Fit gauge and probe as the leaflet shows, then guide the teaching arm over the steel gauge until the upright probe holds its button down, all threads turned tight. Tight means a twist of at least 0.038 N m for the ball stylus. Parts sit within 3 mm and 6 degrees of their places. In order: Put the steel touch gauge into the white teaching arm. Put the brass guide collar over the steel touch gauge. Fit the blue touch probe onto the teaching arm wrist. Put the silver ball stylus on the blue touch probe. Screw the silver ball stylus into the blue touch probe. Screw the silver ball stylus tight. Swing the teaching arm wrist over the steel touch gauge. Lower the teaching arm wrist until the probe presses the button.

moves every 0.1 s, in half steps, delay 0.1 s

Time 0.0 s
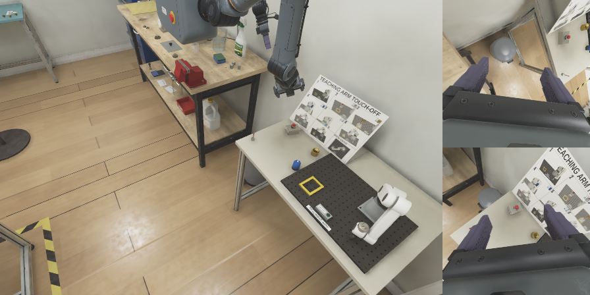C547 R586650477535572560592460495094e553525431 L579657602534589468489470405094e492598659

hold
B500500498
B500500494
B500500489
B500500483
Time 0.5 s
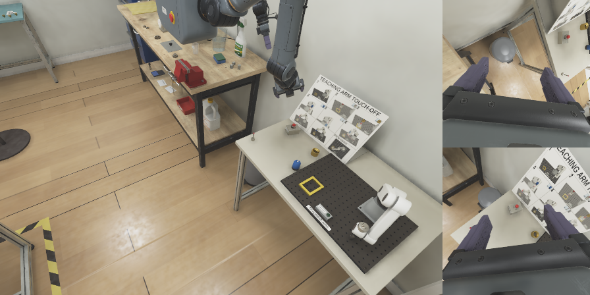C547 R585650475536572559591460493094e552525430 L580657600533589468488470405094e494598659

B500500477
B501500471
B501500465
B500500460
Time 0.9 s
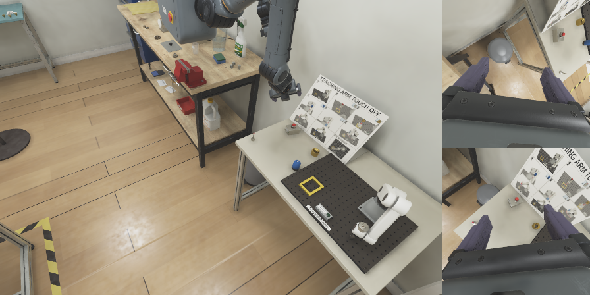C547 R579650465541572556590460485094e542525423 L586657591530589465479470407094e505598656

B500500456
B501500451
B501500447
B501500442
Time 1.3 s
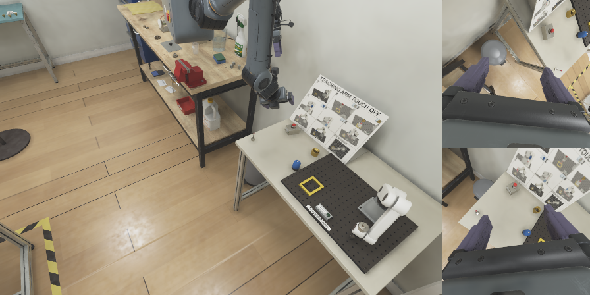C547 R568650449549572549587460472094e525525413 L593657572524589461465470411094e523598649

B500501438
B500501434
B501500431
B501500428
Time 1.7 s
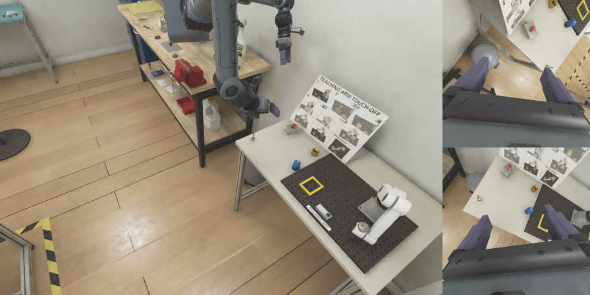C547 R548650431558572538580460455094e499525405 L598657547516589457448470420094e545598636

B501500425
B501500423
B501500421
B501500419
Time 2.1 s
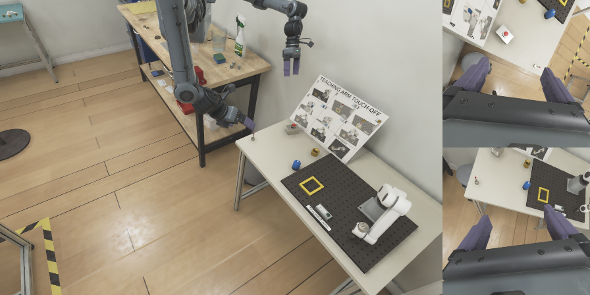C547 R518650413566572521564460435094e468525401 L597657511504589454428470437094e568598615

B501500418
B501500417
B501500417
B501501417
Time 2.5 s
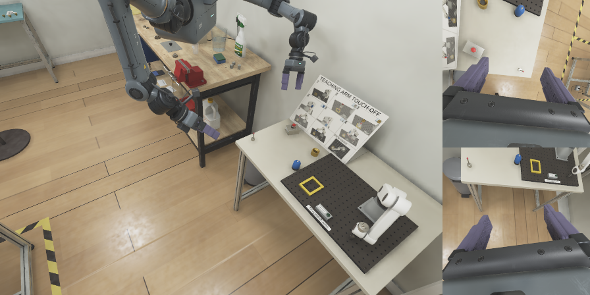C547 R489650405569572506548460422094e434525406 L589657483493589455416470455094e585598587

B501501418
B501500418
B501500420
B501500421
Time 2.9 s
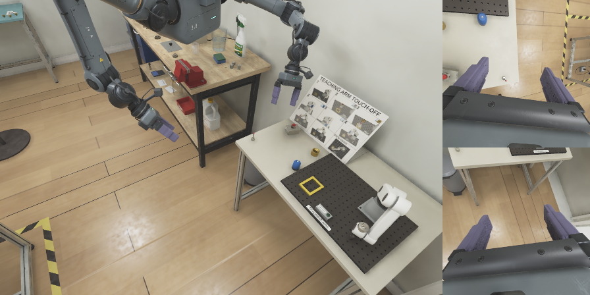C547 R456650405568572488527460412094e403525420 L572657454482589458407470477094e595598556

B501500423
B501500426
B501500429
B500500431
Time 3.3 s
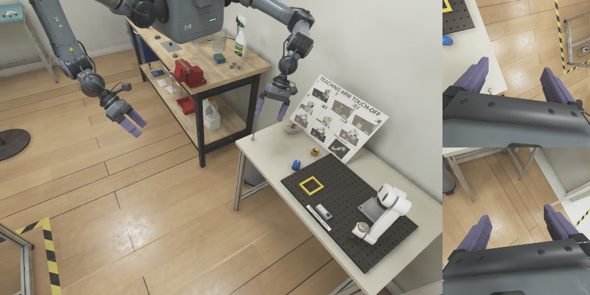C547 R427650411564572473506460409094e378525438 L551657433473589463405470500094e597598526

B500500435
B501500439
B501500444
B501500448
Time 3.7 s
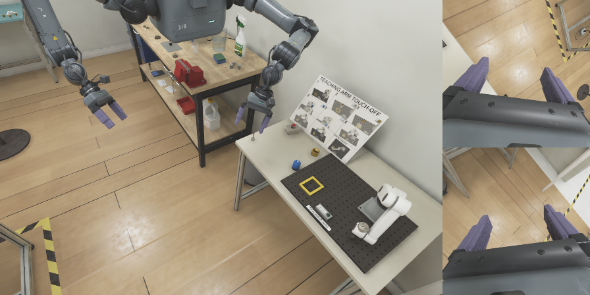C547 R404650422557572461488460409094e362525458 L530657419466589469406470518094e593598502

B500501452
B500501456
B501500462
B501500467
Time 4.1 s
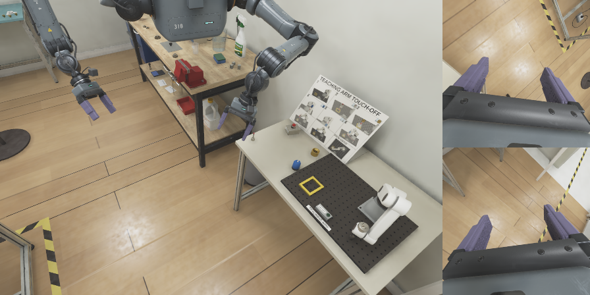C547 R389650432551572453476460412094e352525473 L514657412462589474410470531094e588598485

B500500473
B500500479
B500500484
B500500489
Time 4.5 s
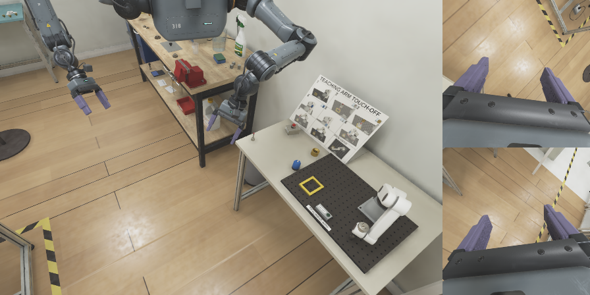C547 R382650438548572450470460414094e348525482 L505657409460589477412470537094e584598477

hold
hold
hold
hold
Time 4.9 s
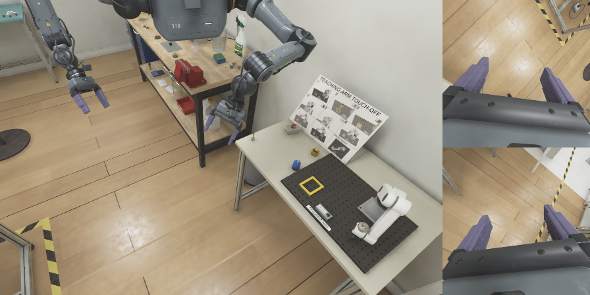C547 R382650439548572450469460414094e348525483 L504657409460589477412470538094e584598477

hold
R500502500 L500502500
R500514500e500514500 L500514500e500514500
R500532500e500532500 L500532500e500532500
R500544502e498544500 L500544502e500542500
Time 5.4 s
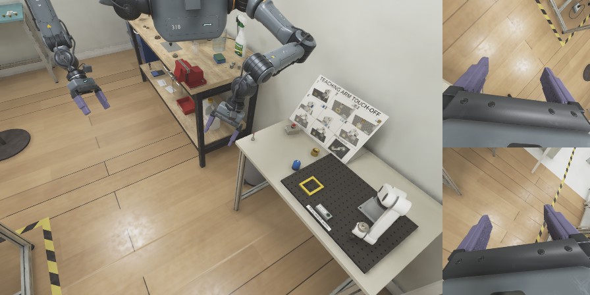C547 R382654438548572450469460414094e348529483 L504661409460589477412470537094e584601477

R500546500e496546500 L500546500e500544500
R500544498e498544500 L500544500e500542500
R500534500e506534499 L500534500e500538500
R500516500e506516501 L502516500e500522498
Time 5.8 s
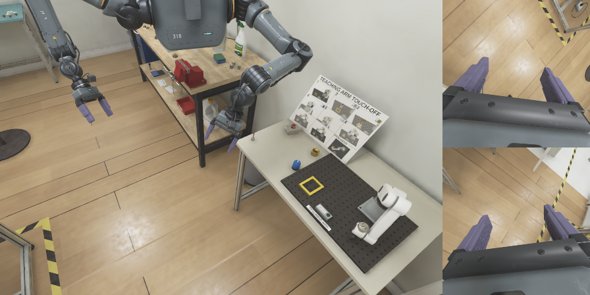C547 R382664439548572450469460414094e348538482 L504671409460589477412470537094e584611477

hold
R500500500
hold
hold
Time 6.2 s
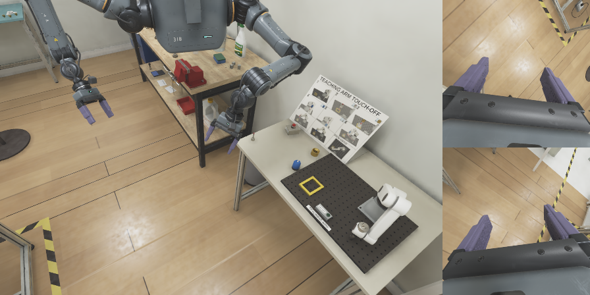C547 R382664439548572450469460414094e348539483 L504671409460589477412470538094e584611477

L513506511498496496500
L529510523497492492500
L555520544494486487500
L577526560492482479500
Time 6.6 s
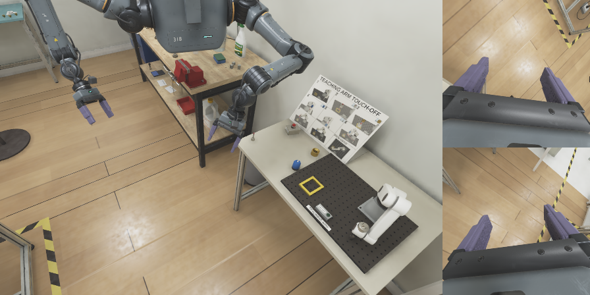C547 R382664438548572450469460414094e348539483 L511673414467590472408477533094e589612482

L589532572491480477500
L593532574491478477500
L595534576493478477500
L593532576496480478500
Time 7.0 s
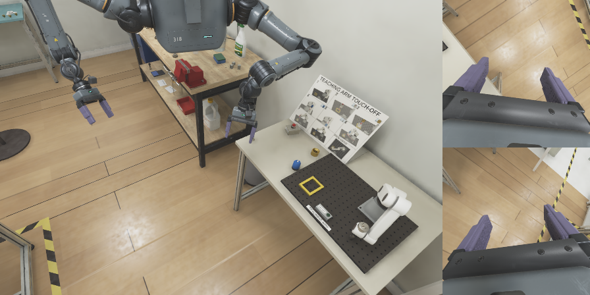C547 R382664439548572450469460414094e348539483 L532680431489592462402496518094e601613496

L593534578496480482500
L593534578496482484500
L591534578498484486500
L589536578501484488500
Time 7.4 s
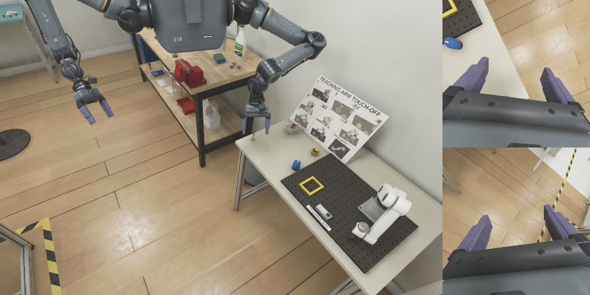C547 R382664439548572450469460414094e348539483 L555689451508591460400510502094e610611516

L589538578503486490500
L589536578503486494500
L589538578504488496500
L587538579504490498500
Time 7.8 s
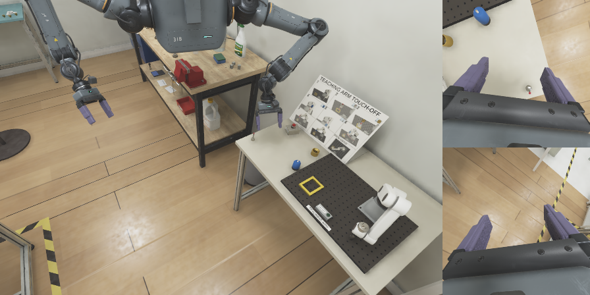C547 R382664439548572450469460414094e348539483 L575697468517592464401515492094e616604538

L581536575502490502500
L579536572500490504500
L576536568499492506500
L569532563497494506500
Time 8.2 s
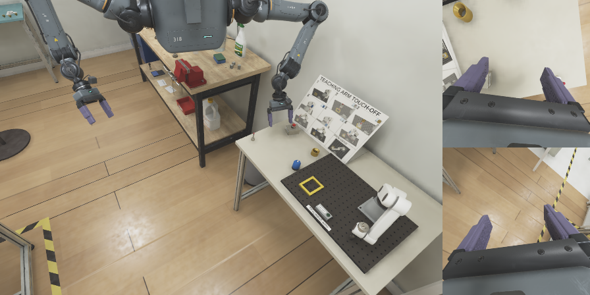C547 R382664439548572450469460414094e348539483 L591704482516592466402512486094e617592555

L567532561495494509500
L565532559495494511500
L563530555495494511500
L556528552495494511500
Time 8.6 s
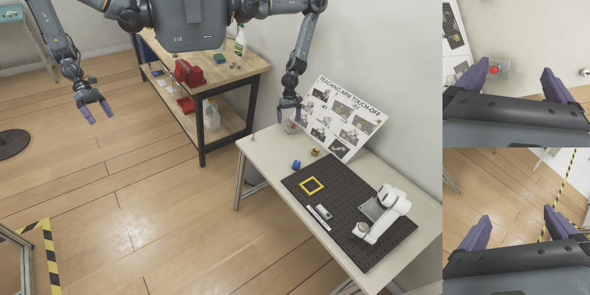C547 R382664439548572450469460414094e348539483 L605711496511592463402505481094e615584562

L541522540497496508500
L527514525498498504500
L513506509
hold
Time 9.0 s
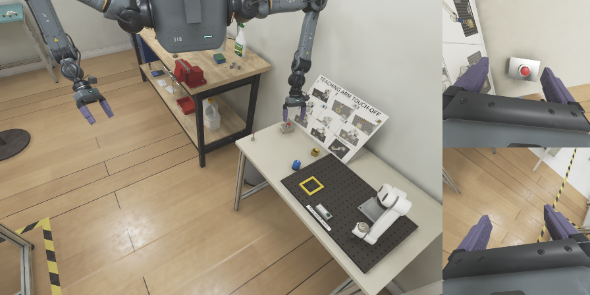C547 R382664439548572450469460414094e348539483 L612715502508592462402500480094e615583563

hold
hold
L486500504
L473502509500498500500
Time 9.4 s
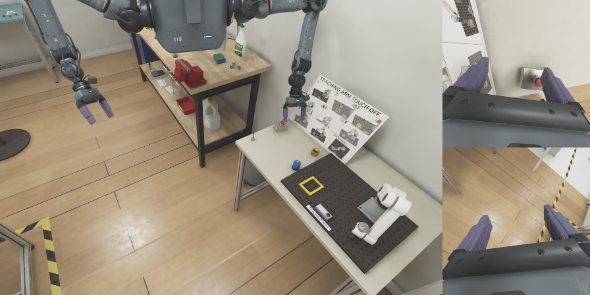C547 R382664439548572450469460414094e348539483 L611715502508592462402500479094e615583563

L454502517
L440502521502498502500
L447502516502498502500
L467502510
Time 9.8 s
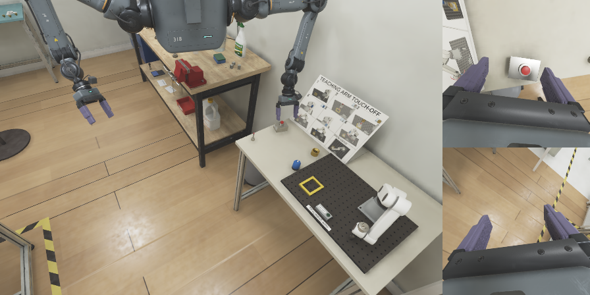C547 R382664439548572450469460414094e348539483 L600715506508592463403500478094e615584563

L485502506
L496500502
hold
hold
L494512499500498500500
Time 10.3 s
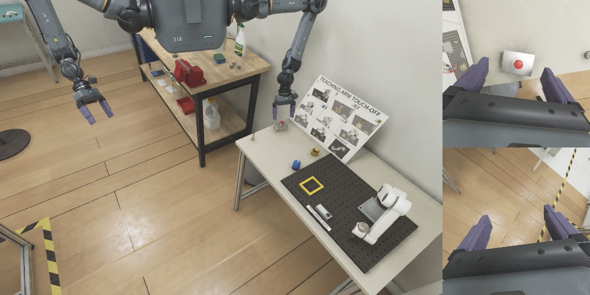C547 R382664439548572450469460414094e348539483 L598715507508593463403500478094e615584562

L490526499502496500500
L493542495
L501548490
L503546490
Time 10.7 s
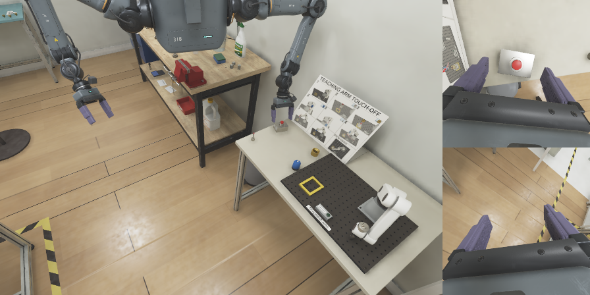C547 R382664439548572450469460414094e348539483 L597722506509593464403500476094e616592559

L503538492
L501526494
L502516496
hold
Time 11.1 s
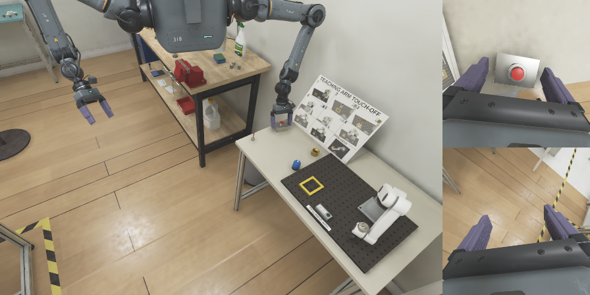C547 R382664439548572450469460414094e348539483 L597730504509593464403500476094e616598556

L500502498
L500500500500500500460
hold
hold
hold
